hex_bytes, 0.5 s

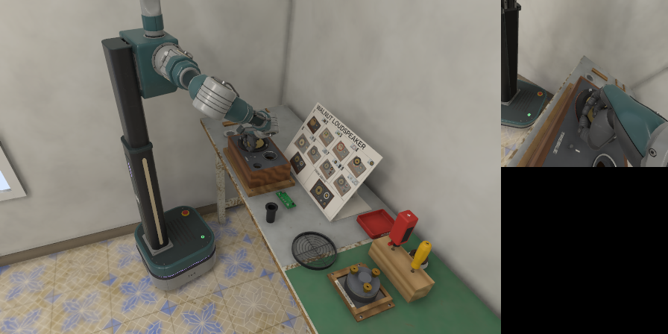R 14 790 1131, -11 99 6, -36 -10 93, 0, tips 18 35 107, 19 53 109, 6 45 64, -10 42 57, -22 41 52. Base. Camera 898, 2 62 79, 100 -3 0

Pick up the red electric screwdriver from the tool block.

7FF7FC7FA800800800E217FF79F80C7F289B7FE8007F384E8047EF8237FF7EB81D800800800
